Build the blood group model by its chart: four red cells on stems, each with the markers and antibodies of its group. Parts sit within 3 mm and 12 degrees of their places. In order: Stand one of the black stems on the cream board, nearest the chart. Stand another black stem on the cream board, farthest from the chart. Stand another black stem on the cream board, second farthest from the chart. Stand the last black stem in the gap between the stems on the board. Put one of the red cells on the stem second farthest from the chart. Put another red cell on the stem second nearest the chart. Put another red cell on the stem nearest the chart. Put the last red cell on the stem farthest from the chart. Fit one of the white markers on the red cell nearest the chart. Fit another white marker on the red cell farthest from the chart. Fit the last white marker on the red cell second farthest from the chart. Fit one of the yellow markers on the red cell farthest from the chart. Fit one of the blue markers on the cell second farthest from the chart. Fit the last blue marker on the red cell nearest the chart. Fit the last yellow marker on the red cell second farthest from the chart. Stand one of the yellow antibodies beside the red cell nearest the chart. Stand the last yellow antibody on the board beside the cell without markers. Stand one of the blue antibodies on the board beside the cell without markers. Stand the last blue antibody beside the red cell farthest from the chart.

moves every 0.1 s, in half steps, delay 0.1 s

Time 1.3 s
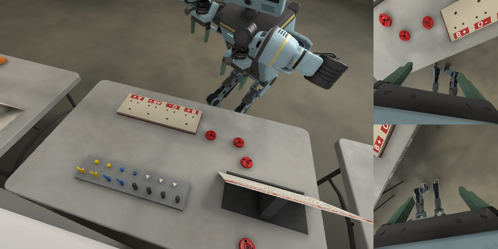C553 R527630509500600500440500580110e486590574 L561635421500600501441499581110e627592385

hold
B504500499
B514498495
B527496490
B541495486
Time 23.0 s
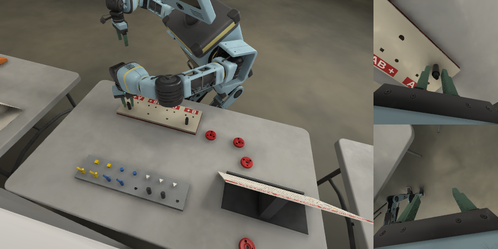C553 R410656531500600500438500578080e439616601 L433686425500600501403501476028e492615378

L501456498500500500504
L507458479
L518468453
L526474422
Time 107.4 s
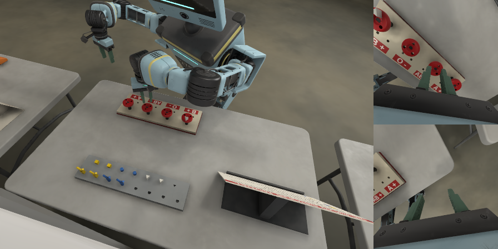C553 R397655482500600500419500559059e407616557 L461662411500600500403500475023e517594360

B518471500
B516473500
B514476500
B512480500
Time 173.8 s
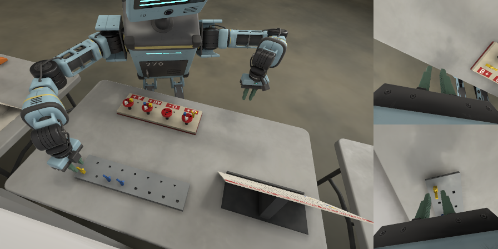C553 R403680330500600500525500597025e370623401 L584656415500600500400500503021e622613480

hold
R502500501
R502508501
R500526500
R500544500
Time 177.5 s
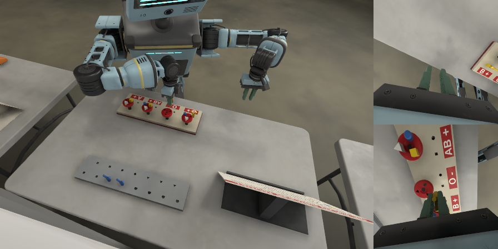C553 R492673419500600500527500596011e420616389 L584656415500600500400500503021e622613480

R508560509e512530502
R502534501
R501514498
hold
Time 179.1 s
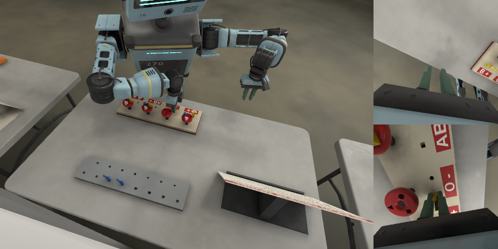C553 R495690423501600500527499596011e424626390 L584656415500600500400500503021e622613480

hold
hold
R500500500
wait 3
R500500500500500500510
R500500500500500500509
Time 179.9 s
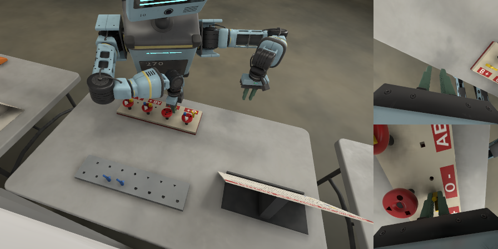C553 R495691423501600500527499596018e424626390 L584656415500600500400500503021e622613480

hold
hold
R500498500
R500490500
R500476500
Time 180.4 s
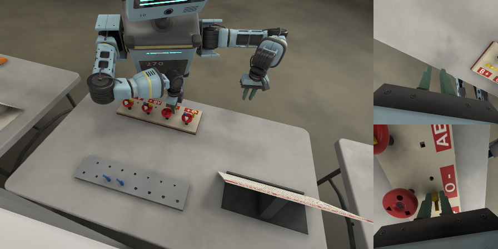C553 R495691423501600500527499596020e424626390 L584656415500600500400500503021e622613480

R500456500
R497438497500500500507
R487426481
R474426459
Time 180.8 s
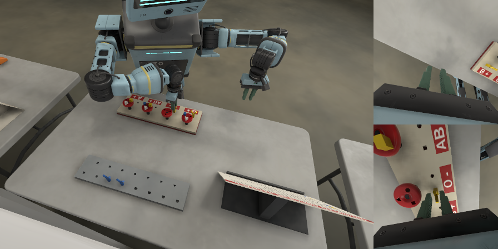C553 R494682423501600500527500596021e423621389 L584656415500600500400500503021e622613480

R455444428
R439462404499498502500
R432478393
R431490392
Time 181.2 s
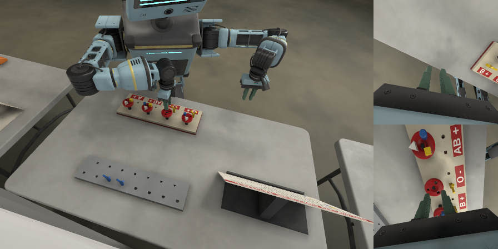C553 R484669405501600500526500596027e404615390 L584656415500600500400500503021e622613480

R429498392e422498514
R429502392
R431508392
R431512392
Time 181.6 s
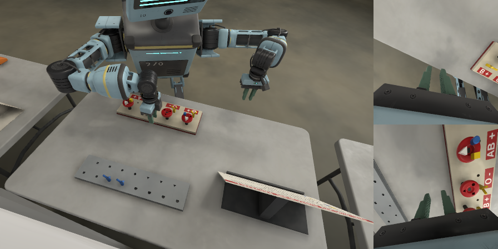C553 R469668381501600500526500596027e390616393 L584656415500600500400500503021e622613480

R429514392
R429514392500498500500
R431516392
R432516393
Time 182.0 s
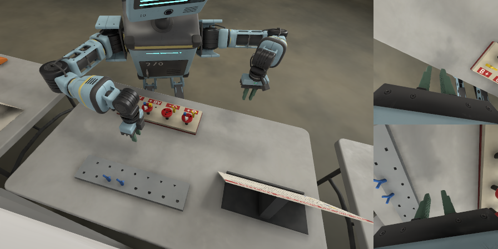C553 R455671360501600500526500597027e385618394 L584656415500600500400500503021e622613480

R432518393499500502500
R434520394e526502492
R440522402
R448520415
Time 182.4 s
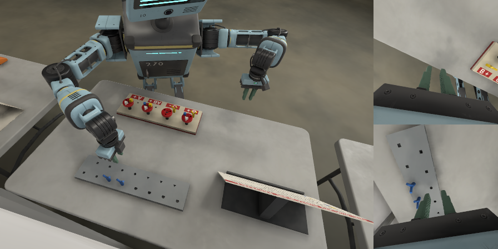C553 R440675336500600501526499597027e387620393 L584656415500600500400500503021e622613480

R464524444
R483522469
R496514488
hold
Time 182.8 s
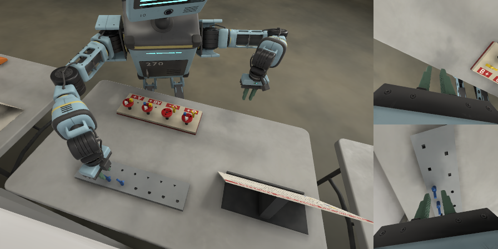C553 R432680323500600500526500597027e394622391 L584656415500600500400500503021e622613480

hold
hold
hold
R503520499
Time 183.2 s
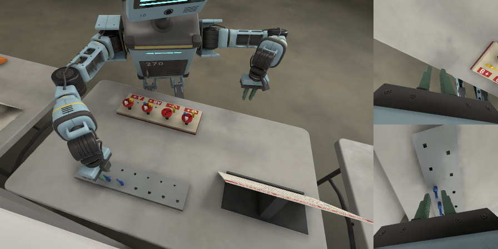C553 R432680323500600500526501597027e394622391 L584656415500600500400500503021e622613480

R501540498
R500552500
R500552500
R500534500
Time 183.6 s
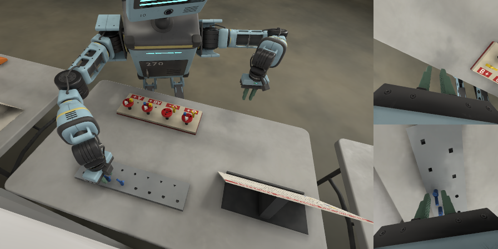C553 R432689323500600500526500597027e395626391 L584656415500600500400500503021e622613480

R500514500500500500473
hold
hold
hold
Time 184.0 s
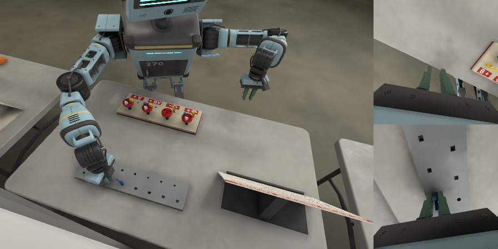C553 R432692323500600500525500597012e396628391 L584656415500600500400500503021e622613480

R500498500
R500482500
R501464503
R511460523
R525464551
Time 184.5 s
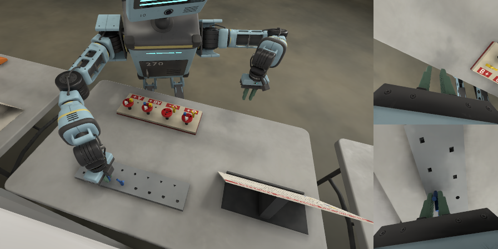C553 R432688323500600499526501597012e395626391 L584656415500600500400500503021e622613480

R537466578
R546464596
R551466606
R554468609
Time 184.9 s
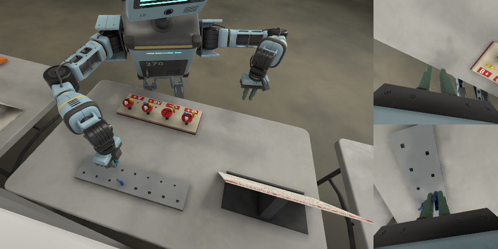C553 R439680338500600499525501597012e385622394 L584656415500600500400500503021e622613480

R554472609e483480507
R555472611
R555472611
R556472610500502500500
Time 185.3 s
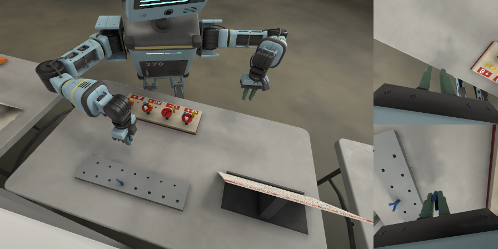C553 R451674362500600499526501597012e380619396 L584656415500600500400500503021e622613480

R556472610
R555474611
R558480610503500499500e545480486
R562486611
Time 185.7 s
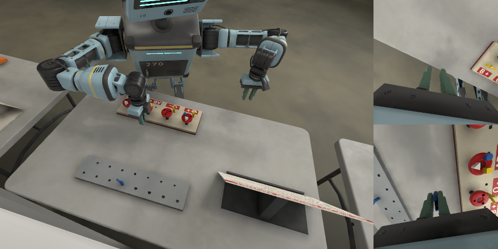C553 R463668389500600499526501596012e387614394 L584656415500600500400500503021e622613480

R564496610
R565508608
R561528601
R556550591
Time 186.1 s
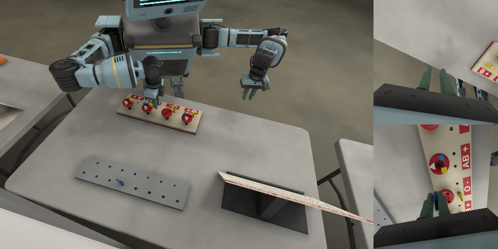C553 R475667410500600500527500596012e400613390 L584656415500600500400500503021e622612480

R542570565e570534494
R525578538
R509564516
R503542505
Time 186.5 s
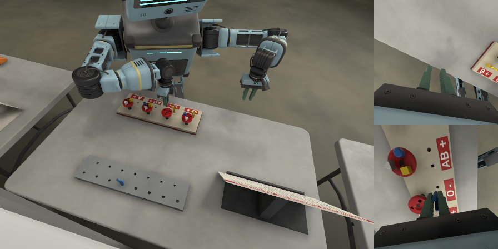C553 R484681425500600500526500596012e415620389 L584656415500600500400500503021e622613480

R500520500
hold
hold
hold
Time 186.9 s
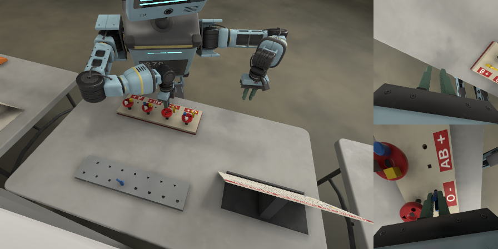C553 R484686426500600501526499596012e416624389 L584656415500600500400500503021e622613480

R500502500
R500504500
R500508500
R500510500
R499510502
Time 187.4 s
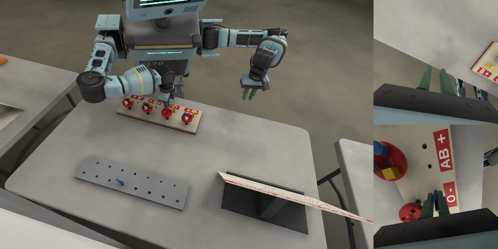C553 R484688426500600501526499596012e416625389 L584656415500600500400500503021e622613480

R499512502
R500512500
R500512500
R500512500500502500500
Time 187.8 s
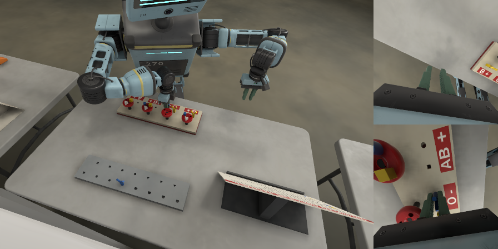C553 R484690426500600500526499596012e416626389 L584656415500600500400500503021e622613480

R500508500
hold
hold
R500500500
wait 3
R500500500500500500510
hold
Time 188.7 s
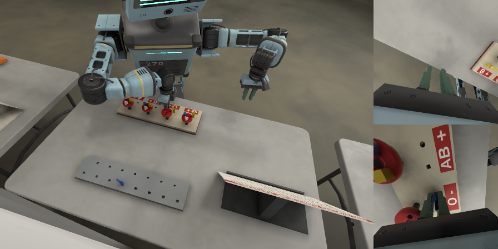C553 R485691426500600500527500596012e416627389 L584656415500600500400500503021e622613480

hold
hold
R500496500
R500488500
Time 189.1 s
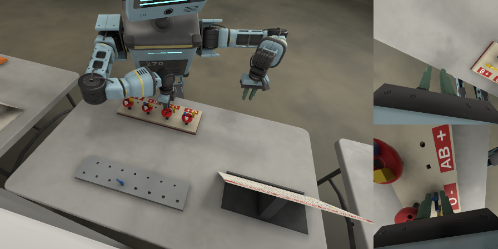C553 R485691426500600500527500596022e416627389 L584656415500600500400500503021e622613480

R500472500
R500450500
R492436497500494500500
R475436492500482500500
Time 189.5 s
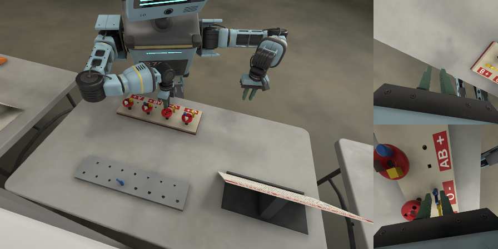C553 R484683426501600500527500596022e416623389 L584656415500600500400500503021e622613480

R456444485500470500500
R440454478500456500500
R429464474501448503500
R425472473501446503500
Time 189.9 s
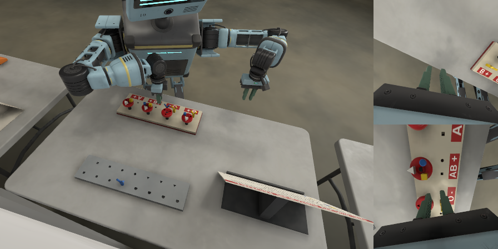C553 R474671422501600500500500600022e405616389 L584656415500600500400500503021e622613480

R425478473499446502500e406486523
R423480472500444500500
R423482472502444501500
R421484471501446503500
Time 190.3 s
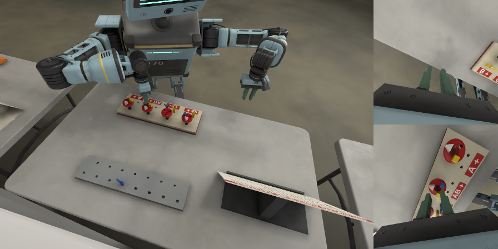C553 R457666416501600500460500592022e384614395 L584656415500600500400500503021e622612480

R421484471499446502500
R421486471499444502500
R421486471499444502500
R421486471500446500500
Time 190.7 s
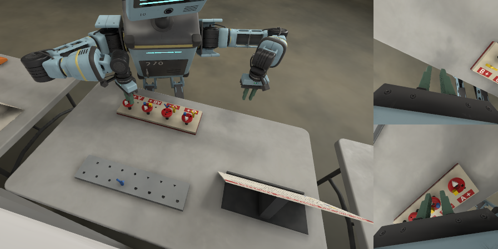C553 R438663408500600500423500564022e360616409 L584656415500600500400500503021e622612480

R419486471500444500500
R419488471501444503500
R417488470501444503500e446498566
R417488470500444500500
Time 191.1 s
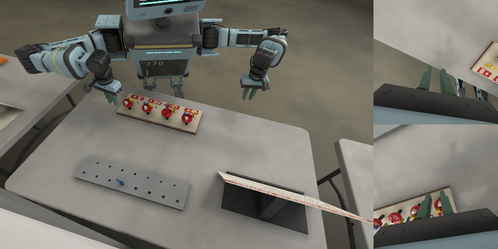C553 R423660403500600500405500532022e350617420 L584656415500600500400500503021e622612480

R419488471500444500500
R422488468499446502500
R426490463499448502500
R430492462499452502500
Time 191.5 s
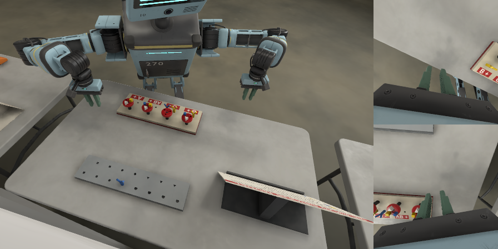C553 R405657395501600500400501492022e340618434 L584656415500600500400500503021e622613480

R440496465500462500500
R456496473500478500500
R474498483
R487498494499498502500
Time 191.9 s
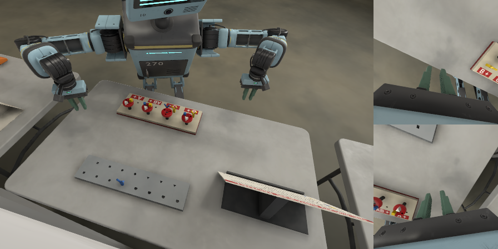C553 R394656388501600500405501469022e338618440 L584656415500600500400500503021e622613480

R496500499
hold
hold
B500500498
B500500492
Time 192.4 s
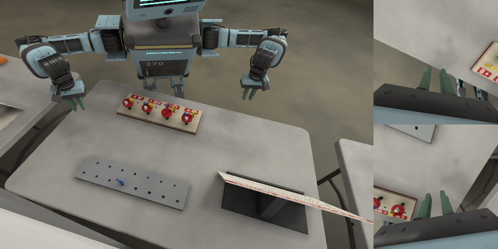C553 R393656388500600500405500469022e337618440 L584656415500600500400500503021e622613480

B500500481
B500500469
B500500458
B500499448
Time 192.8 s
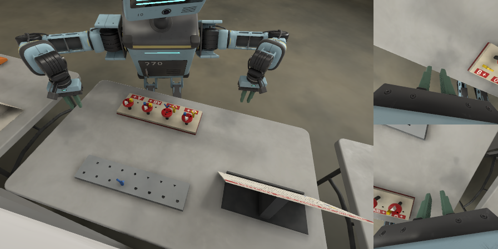C553 R385656394500600500403500475022e333618452 L577656408500600500401500510021e619613467

B499499440
B499499434
B499500429
B500500425
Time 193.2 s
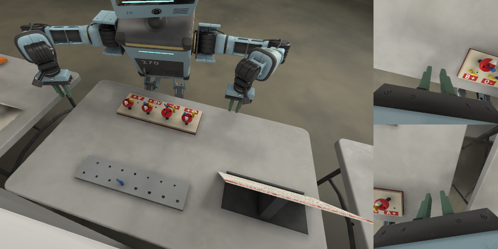C553 R369656410500600500400500491022e327618473 L561656393500600500403500526021e613613447

B500500422
B500499423
B499499424
B499499428
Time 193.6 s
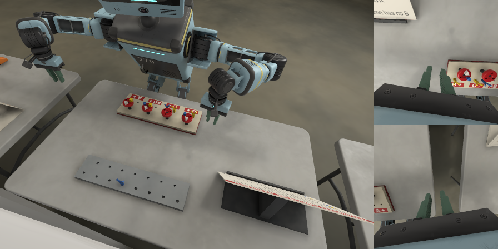C553 R350656436500600500401500515022e324618508 L533656375500600500412500548021e596613416

B500500432
B500500440
B500500448
B500499458
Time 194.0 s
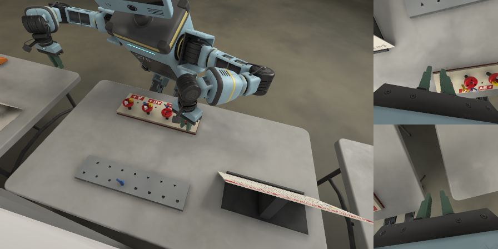C553 R339656466500600500407500536022e330618544 L503656365500600500425500566021e572613390

B500499467
B499500479
B499500491
hold
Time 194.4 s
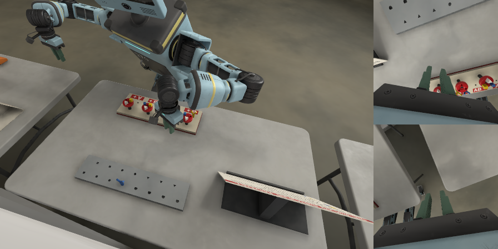C553 R336656478500600500410500544022e333618554 L491656364500600500431500572021e564613383

hold
hold
hold
hold
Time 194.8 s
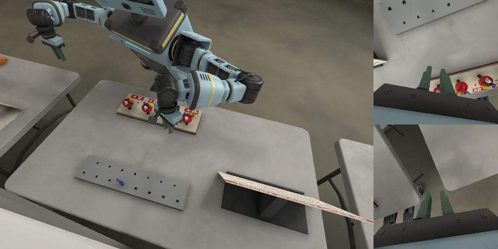C553 R336656478500600500410500544022e333618554 L491656364500600500431500572021e564613383

L491500490500496500506
L479502480500490500500
L467504472500476500500
L462502468500462500500
